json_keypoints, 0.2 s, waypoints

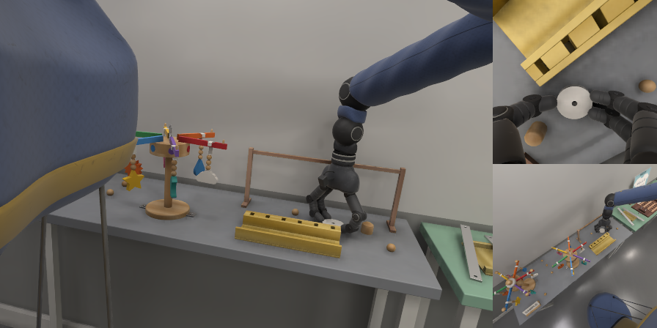R 744 -443 5, 0 0 -100, 64 77 0, 49, tips 0 -39 160, 15 33 160, -15 32 160. Base. Camera -210 -390 404, 94 20 -26, 23 -97 9
{"arm": {"points": [743.6, -442.4, 125.1, 721.7, -469.3, 5.1, 766.1, -416.2, 5.1], "thumb": [0.0, -39.1, 160.3], "index": [15.2, 32.7, 160.1], "middle": [-15.2, 32.5, 160.2]}, "base": [0.0, 0.0, 0.000]}

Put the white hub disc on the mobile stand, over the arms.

{"arm": {"points": [742.9, -441.8, 121.8, 721.8, -467.5, 1.7, 765.0, -415.9, 2.0], "thumb": [0.0, -36.1, 164.3], "index": [15.2, 32.7, 159.1], "middle": [-15.2, 32.5, 159.2]}}
